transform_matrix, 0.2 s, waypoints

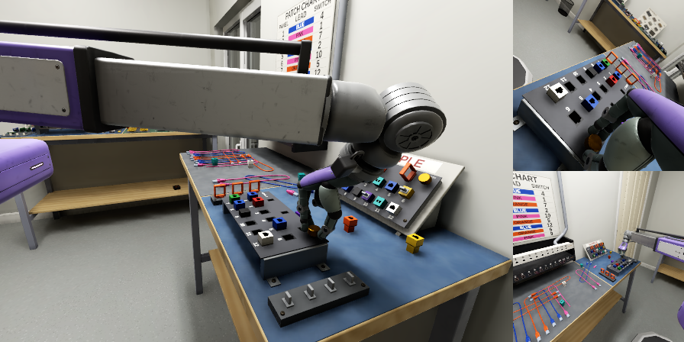R 683 -135 63, 0 0 -100, -33 94 0, 19, tips 15 29 122, 24 62 123, 6 64 123, -8 31 78, -18 33 70. Base. Camera 488 -483 285, 23 93 -29, 97 -24 2
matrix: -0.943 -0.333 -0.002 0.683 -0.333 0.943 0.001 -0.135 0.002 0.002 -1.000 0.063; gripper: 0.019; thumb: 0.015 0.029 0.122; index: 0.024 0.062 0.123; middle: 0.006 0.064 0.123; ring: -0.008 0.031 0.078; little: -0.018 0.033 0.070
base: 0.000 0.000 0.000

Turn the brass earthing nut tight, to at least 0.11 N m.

matrix: -0.970 -0.241 -0.003 0.683 -0.241 0.970 0.001 -0.135 0.003 0.002 -1.000 0.063; gripper: 0.015; thumb: 0.015 0.028 0.122; index: 0.024 0.060 0.122; middle: 0.006 0.059 0.123; little: -0.018 0.033 0.071
